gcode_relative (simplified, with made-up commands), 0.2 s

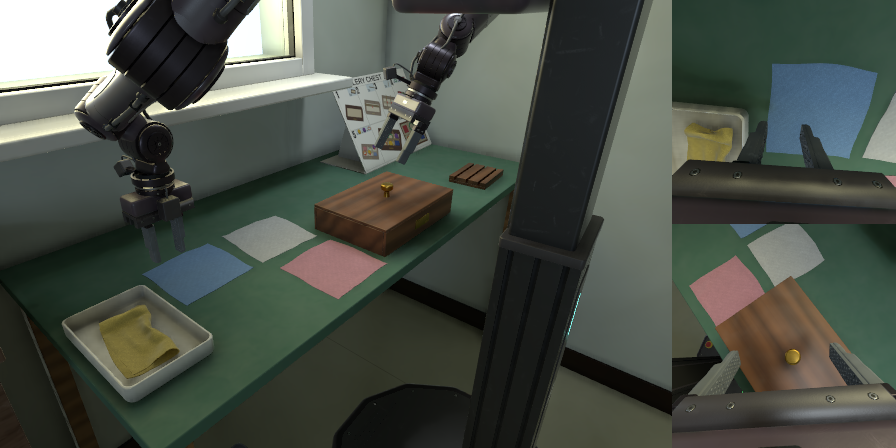R 274 -181 183, 27 38 -88, 82 -57 0, 110. L 473 286 73, 0 0 -100, -5 -100 0, 40. Base. Camera -196 668 482, 53 -72 -45, -81 -59 0

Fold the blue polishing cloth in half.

T2 G91 G1 X-1.7 Y1.1 Z-27.7
